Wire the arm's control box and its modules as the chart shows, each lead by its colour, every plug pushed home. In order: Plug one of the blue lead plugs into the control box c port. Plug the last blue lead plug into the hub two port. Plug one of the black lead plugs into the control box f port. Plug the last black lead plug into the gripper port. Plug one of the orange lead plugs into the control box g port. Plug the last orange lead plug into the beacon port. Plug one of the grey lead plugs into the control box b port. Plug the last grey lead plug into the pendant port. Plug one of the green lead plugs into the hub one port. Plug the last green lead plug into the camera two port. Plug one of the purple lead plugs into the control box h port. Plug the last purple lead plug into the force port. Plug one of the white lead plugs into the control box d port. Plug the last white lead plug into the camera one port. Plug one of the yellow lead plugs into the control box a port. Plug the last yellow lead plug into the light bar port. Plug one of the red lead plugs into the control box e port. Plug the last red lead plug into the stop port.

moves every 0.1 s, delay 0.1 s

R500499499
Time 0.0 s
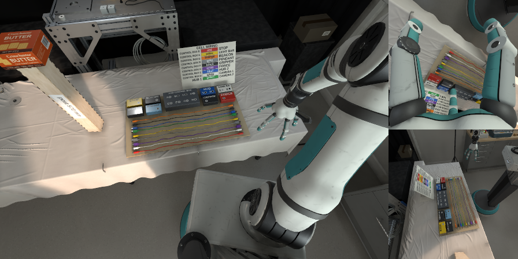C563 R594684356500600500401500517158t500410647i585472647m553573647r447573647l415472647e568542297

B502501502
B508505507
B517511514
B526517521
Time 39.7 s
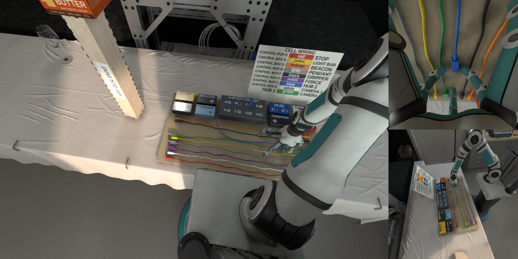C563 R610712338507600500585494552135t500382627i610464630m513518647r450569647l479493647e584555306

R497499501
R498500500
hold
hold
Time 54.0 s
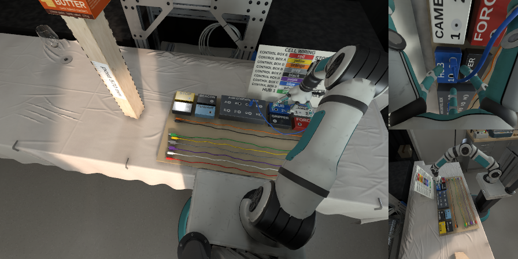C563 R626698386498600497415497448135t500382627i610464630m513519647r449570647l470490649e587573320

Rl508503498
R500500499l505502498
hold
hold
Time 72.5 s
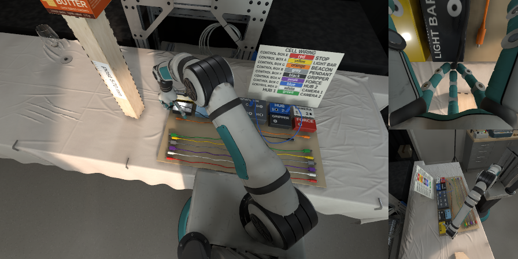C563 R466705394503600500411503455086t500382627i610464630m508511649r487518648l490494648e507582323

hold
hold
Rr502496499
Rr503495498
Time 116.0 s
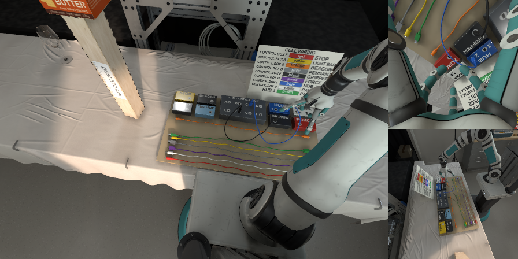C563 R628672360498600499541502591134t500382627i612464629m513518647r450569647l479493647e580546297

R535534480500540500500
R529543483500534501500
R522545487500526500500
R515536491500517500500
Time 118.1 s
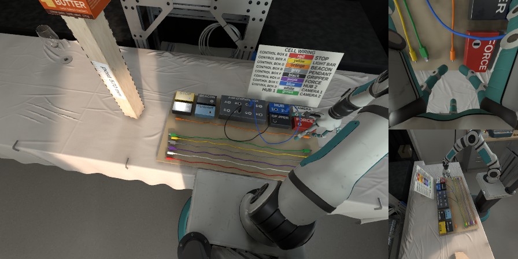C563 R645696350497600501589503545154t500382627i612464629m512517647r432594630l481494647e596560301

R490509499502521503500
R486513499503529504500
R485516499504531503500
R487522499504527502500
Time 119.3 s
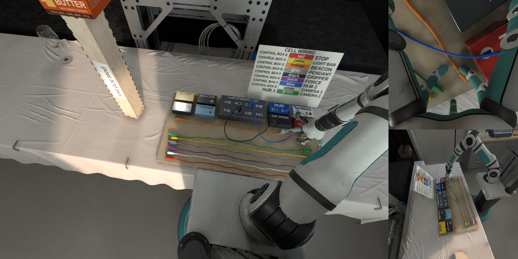C563 R636711348493599511599508489154t500382627i612464629m512517647r431595630l481494647e600565303

R500499491501497501500
R506498497501481505500
R513498501500466508500
R516499501500471506500
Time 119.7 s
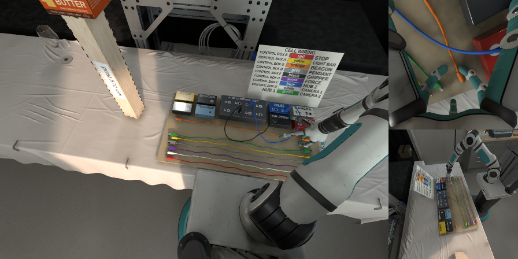C562 R638711346486598511599513508154t500382627i612464629m512517647r431595630l481494647e602565301

R514500498500484502500
R512500495500491500500
R511500495499494499500
R507500497499497499500
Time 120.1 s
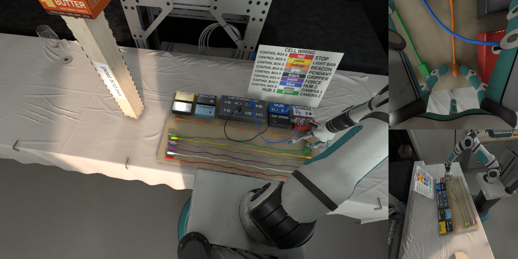C563 R644711345481598506593516532154t500382627i612464629m512517647r431595630l481494647e606570301

R503500500500499500500
hold
R499499499l499500499
Rl498500499
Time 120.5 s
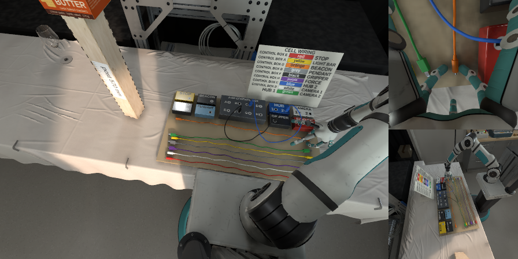C562 R645712345481598505593516534154t500382627i612464629m512516647r431595630l481493647e607571301

R499499501
R499499502l499500501
R499499502500501500500l500500501
hold
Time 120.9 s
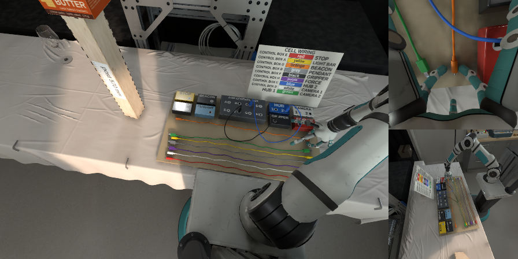C563 R645712345481598505593516533154t500382627i612464629m512516647r431595630l480493647e607571301

Rl501500500
Rl502501500
Rm496495500l506502500
Rl506502500
Rm496495500l506502500
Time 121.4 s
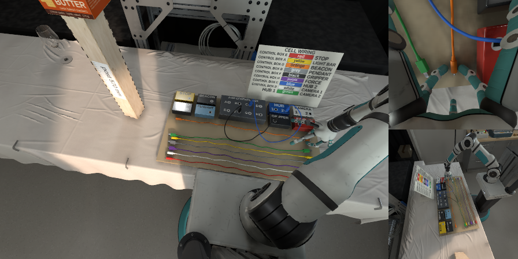C563 R645712346481598505593516533152t500382627i612464629m510513647r431595630l484495647e607571301

Rm496495500l506502500
Rm496494499l506502499
Rl506502499
Rm495493498l508503498
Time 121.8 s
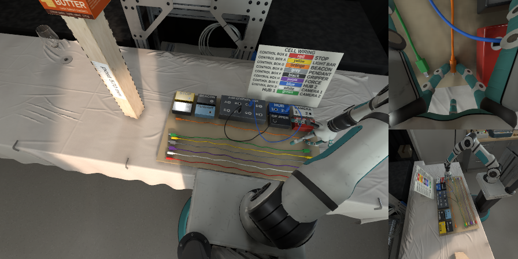C562 R645711346481598506593516533149t500382627i612464629m508510648r431595630l487495648e607571301

Rm494492497l509505497
R499501499m492492494l511506494
Rm492494495l509507494
Rm493497496l506507496
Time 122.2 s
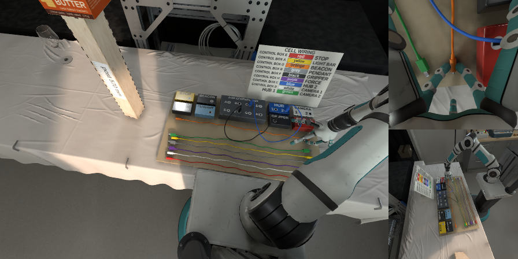C562 R645711346481598505593516533149t500382627i612464629m508509649r431595630l489495649e607571301

hold
hold
Rm492491493l511504494
Rm492490493
hold
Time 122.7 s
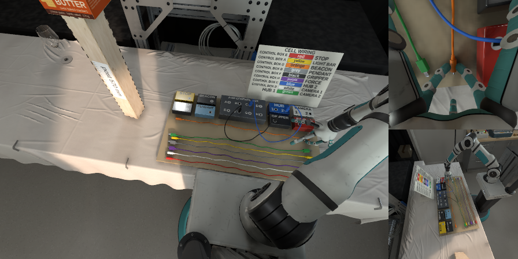C562 R645711346481598505593516533149t500382627i612464629m509509648r431595630l489495649e607571301

Rm491492494l510506494
hold
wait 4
R499494500
R499488500
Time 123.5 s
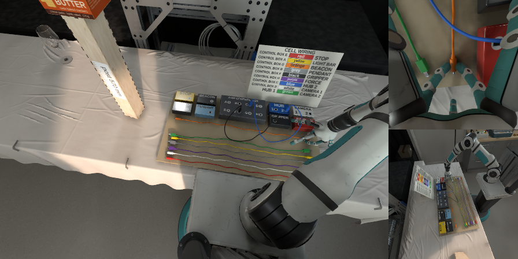C562 R645711345481598505593516533149t500382627i612464629m509508648r431595630l489494649e607571301

R499481500500500497500
R498479499499500495500
R499485499
hold
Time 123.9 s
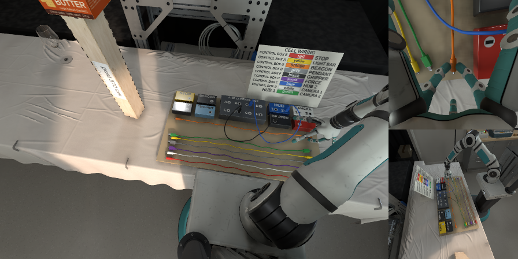C562 R645704346485599505594512533149t500382627i612464629m509508648r431595630l489494649e603565300

R500499499
hold
Rr500499500
Rr508489510l510506494
Rl510505494
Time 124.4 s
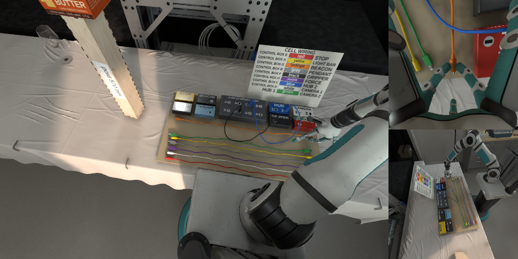C563 R645704345485599505594513533148t500382627i612464629m509508648r432594630l489494649e603565300

Rr508489509
Rr509488508
Rr509488507
Rr509488507
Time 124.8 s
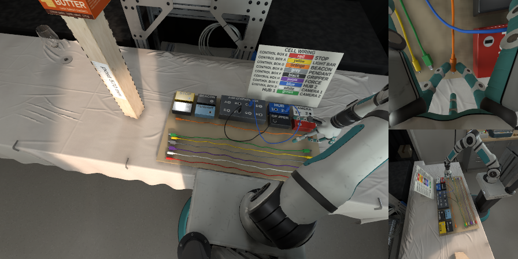C563 R645704345485599505594513533138t500382627i612464629m509508648r441581641l490494648e603565300

Rr509487506
Rr509487505
Rr509487504l510505494
hold
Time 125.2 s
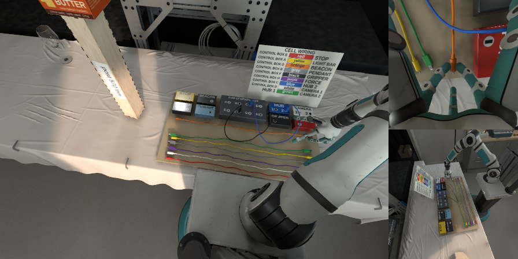C563 R645704345485599505594513533123t500382627i612464629m509508648r453564649l490494648e603565300

hold
hold
R499486499
R500474495
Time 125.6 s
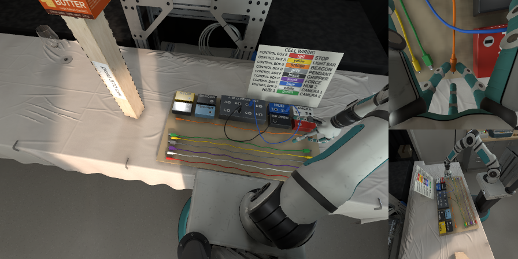C563 R645704345485599505594513533118t500382627i612464629m509508648r458558651l490493648e603565300

R502471476
R504479455
R506488443
R507497439
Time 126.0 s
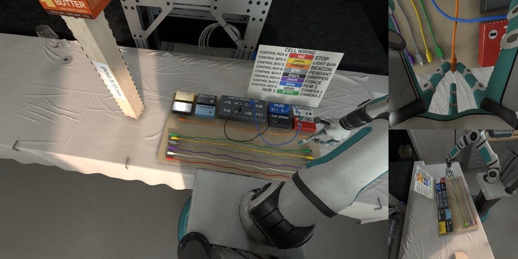C562 R646693333485599505594512533118t500382627i612464629m509508648r458557651l490493648e600555289

R507501438
R508500445499499499500
R511494481499498498500
R514488522498496497500
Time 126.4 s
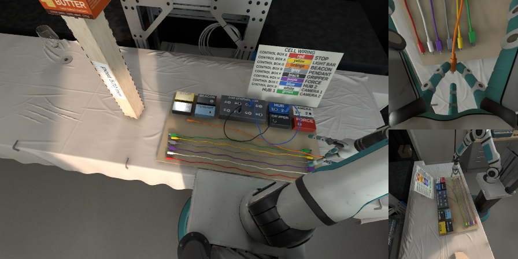C562 R650693310486599505594512533118t500382627i612464629m509508648r458557651l490493648e601551280

R514486549498495496500
R512486558498496496500
R511487560499496496500
R511487560500496496500
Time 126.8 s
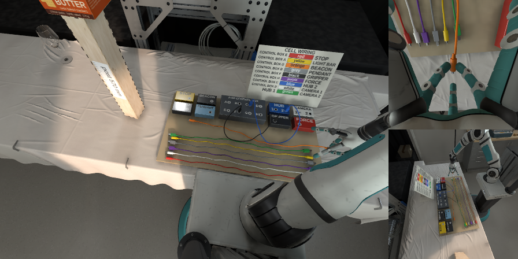C562 R655688326490599502592509538118t500382627i612464629m509508648r458557651l490493648e600554287

R510490559500496496500
R509497556500497497500
R506518545500498498500
R503537530500498498500
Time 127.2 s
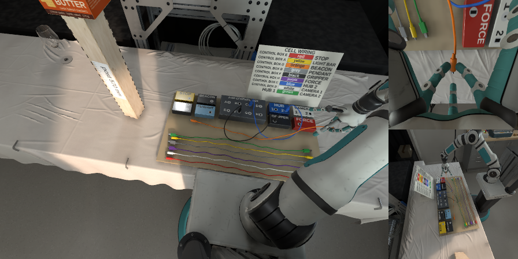C562 R660685352495600500590504543118t500382627i612464629m509508648r458557651l490493648e601562299

R500538516
R499528507
R499517501
R500511499
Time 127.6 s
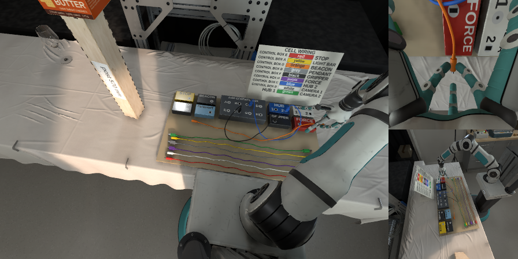C563 R661699361496600499589503545118t500382627i612464629m509508648r458557651l490493648e604574306

R501507498
R501506499
R500505499
R499506499
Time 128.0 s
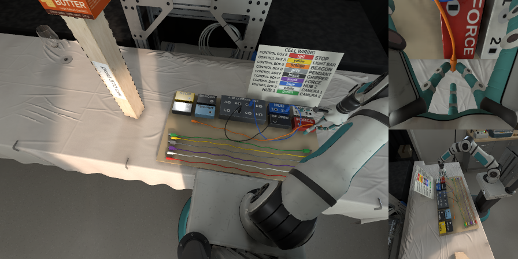C563 R662703361497600500589503545118t500382627i612464629m509508648r458557651l490493648e606576307

R498506499
R498505498
hold
hold
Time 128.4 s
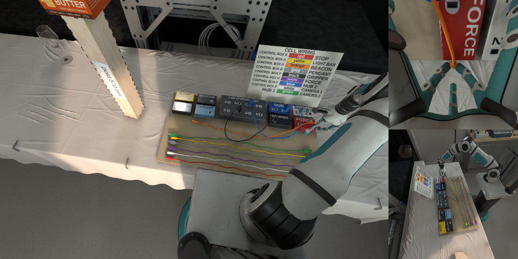C563 R662705361497600500589503545118t500382627i612464629m507509648r458557651l490494648e606577307

R497500499
hold
hold
Rr507490501
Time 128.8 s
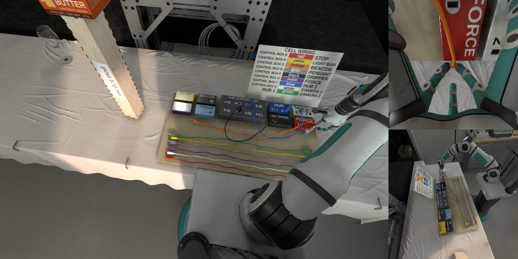C563 R662705361497600500589503545118t500382627i612464629m507509648r458557651l489494648e606578307

Rr506493500
Rr510487501
Rr510487500
Rr509487500
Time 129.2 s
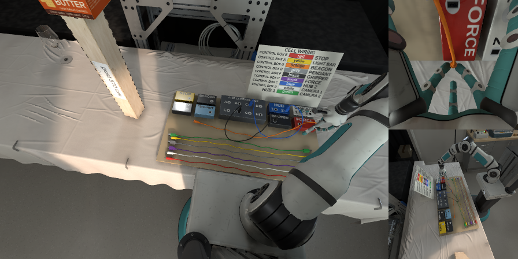C563 R662705361497600500589503545111t500382627i612464629m507509648r465549652l489494648e606577307

Rr509488499
Rr508489499
Rr507490499
Rr507490498
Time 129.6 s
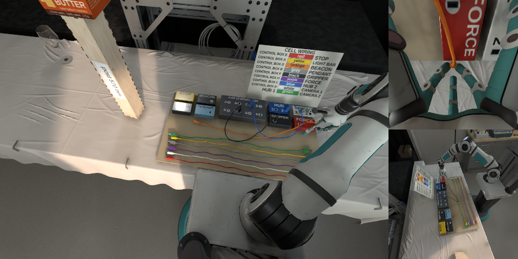C563 R662705361497600500589503545098t500382627i612464629m507509648r476533651l489494648e606577307

hold
hold
hold
Rr506492498
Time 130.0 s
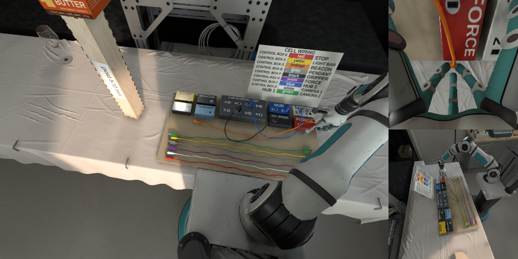C563 R662705361497600500589503545090t500382627i612464629m507509648r482524650l489494648e606577307

Rr506492498
Rr506492498
Rr504494498
hold
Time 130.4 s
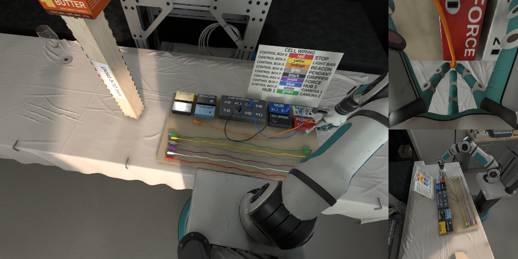C563 R662705361497600500589503545084t500382627i612464629m507509648r488517648l489494648e606577307

hold
hold
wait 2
R496502499
R494503500
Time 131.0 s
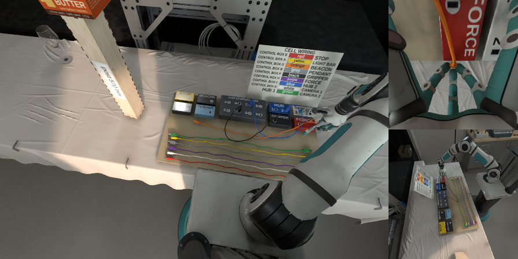C563 R662705361497600500589503545081t500382627i612464629m507509648r490513647l489494648e606577307

R492505500
R492505500
hold
hold
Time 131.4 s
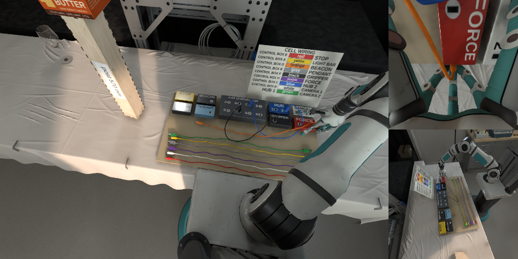C563 R660707361497600500589503545082t500382627i612464629m505511648r490513647l488495649e606578308

R499498499
R502496498
R502496498
hold
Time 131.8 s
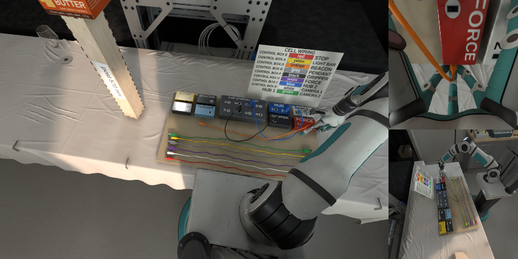C563 R661707361497600500589503545082t500382627i612464629m506510648r490513647l489494648e606578308

hold
hold
hold
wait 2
R499489499
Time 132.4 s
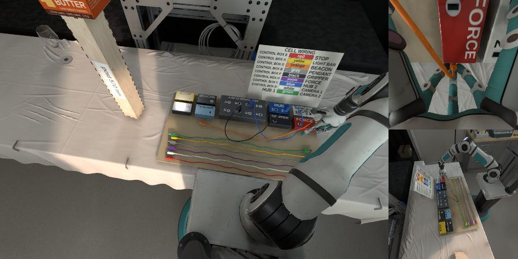C563 R661706361497600500589503545082t500382627i612464629m507510648r490513647l490493648e606578308

R498477500
R495464501501499500500
R492456501500498501500
R488447501500496501500
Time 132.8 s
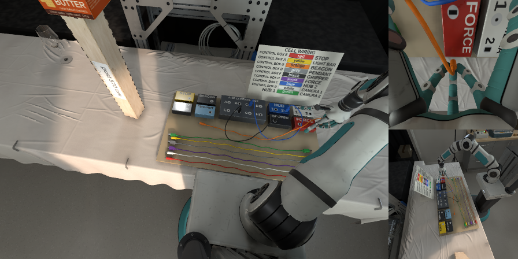C563 R660696361497600501589503546081t500382627i612464629m507509648r490513647l490492648e604573306

R483443503500495501500
R469451506500491502500
R455464509500486503500
R446481512499483503500
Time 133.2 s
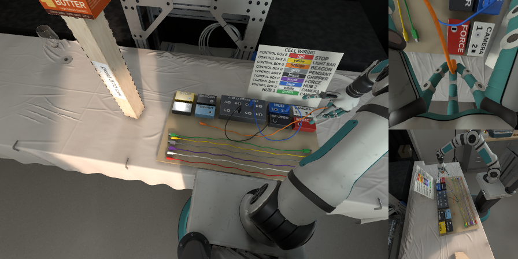C562 R650675363495600501583504555081t500382627i612464629m507509648r490513647l490492648e595559301

R441492513499482503500
R439499514499482504500
R439499514499481504500
R439499513499481504500
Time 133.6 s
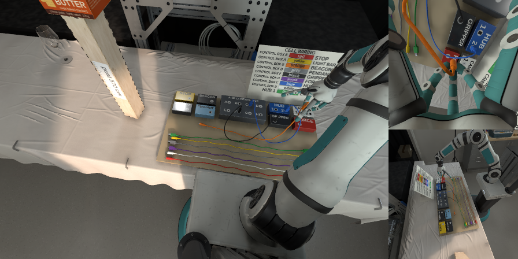C563 R622672370490599497563509577081t500382627i612464629m507509648r490513647l490492648e581551303

R439499513499481504500
R440500513499481504500
R440502514499481504500
R443511513498483504500
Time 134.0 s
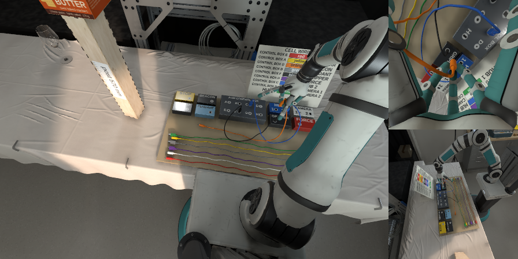C563 R596672376487599492538513592081t500382627i612464629m507509648r490513647l490492648e571549306

R448523512497484504500
R459533510497487505500
R470537507497490505500
R481530504498494504500
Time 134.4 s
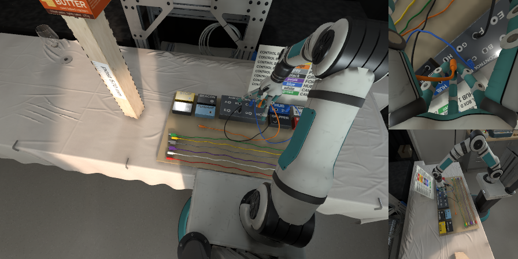C563 R578685380484597484518519596081t500382627i612464629m507509648r490513647l490492648e567557316

R489519501499497502500
R496508500500499501500
hold
hold
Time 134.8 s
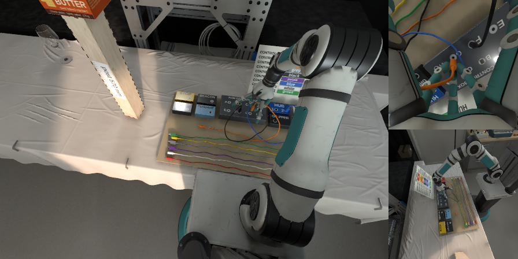C563 R575690381482597482515521597081t500382627i612464629m507509648r490513647l490492648e566560319

hold
hold
R499502498503500498500
R499504497506500495500
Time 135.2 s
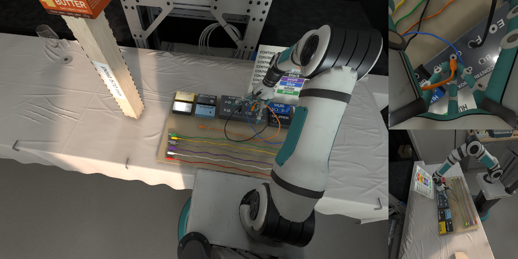C563 R575690381482597483515520597081t500382627i612464629m507509648r490513647l490492648e566560319

R498504497508500494500
R499504498508500495500
R499505498505500497500
R500506498
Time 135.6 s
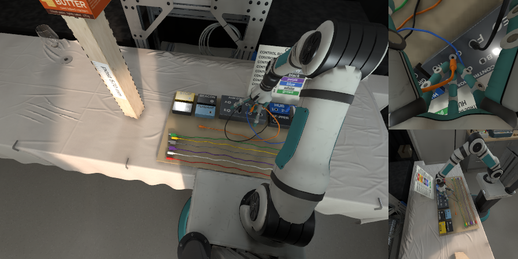C563 R574692381490599493516508598081t500382627i612464629m507509648r490513647l490492648e564557317

R500506498
R500505499
R501504500
R501503500
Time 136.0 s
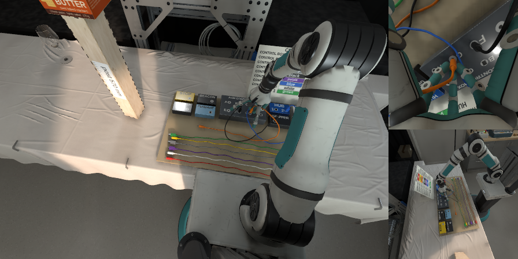C563 R574695381490599494516508598081t500382627i612464629m507509648r490513647l490492648e564558318

R501503499
R500504499
hold
R500502499
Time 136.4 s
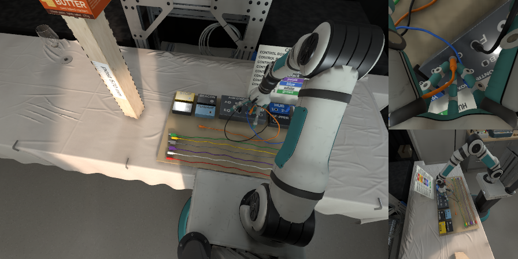C563 R574696381490599494516508598081t500382627i612464629m507508648r490513647l491492648e564558318

hold
hold
R500503498
R500505498
R500506498
